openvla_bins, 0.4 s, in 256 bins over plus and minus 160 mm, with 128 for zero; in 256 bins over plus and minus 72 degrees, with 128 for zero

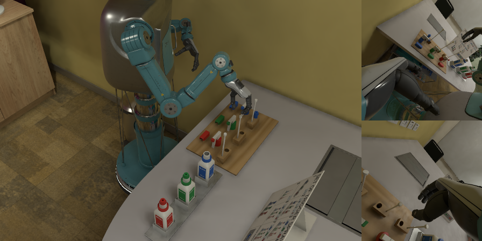R 246 -53 1549, -4 77 63, 81 40 -44, 31, tips 15 24 124, 21 70 125, 4 70 125. L 26 -308 1914, -46 76 -47, -78 -60 -20, 96, tips 15 12 123, 21 -106 124, 4 -106 125. Base. Camera 1281, -1 -72 -69

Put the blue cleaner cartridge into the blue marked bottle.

172 91 175 128 128 128 83 128 128 128 128 128 128 128 128 128 128 128 128 128 128 128 255 128 128 128 128 128 128 128 128 128 128 128 128
